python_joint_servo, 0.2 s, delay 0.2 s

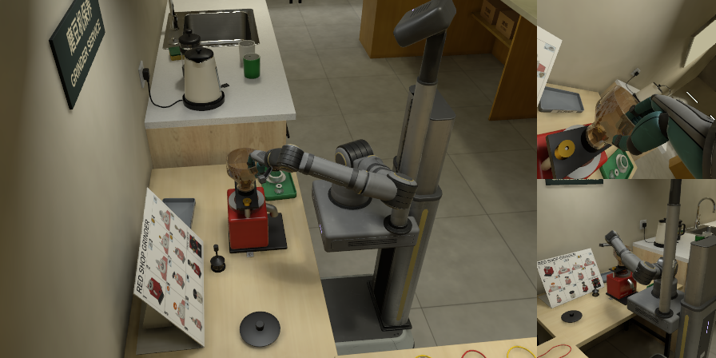R joints 69 -80 65 124 28 62 46, 384 54 315, 17 -29 -94, 48 -81 33, 9, tips 13 27 104, 20 48 105, 5 48 105. Torso joints 506. Base. Camera 433 1270 1252, -6 -78 -62, -100 8 -1
arm.servo_j([1.207, -1.388, 1.139, 2.160, 0.496, 1.081, 0.810])
arm.gripper.move(0.009)
arm.move_thumb(0.013, 0.027, 0.104)
arm.move_index(0.020, 0.048, 0.105)
arm.move_middle(0.005, 0.048, 0.105)
torso.move(0.506)
base.move(0.000, 0.000, 0.000)

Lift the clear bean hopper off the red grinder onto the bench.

arm.gripper.move(0.000)
arm.move_thumb(0.013, 0.033, 0.104)
arm.move_index(0.020, 0.041, 0.105)
arm.move_middle(0.005, 0.042, 0.105)
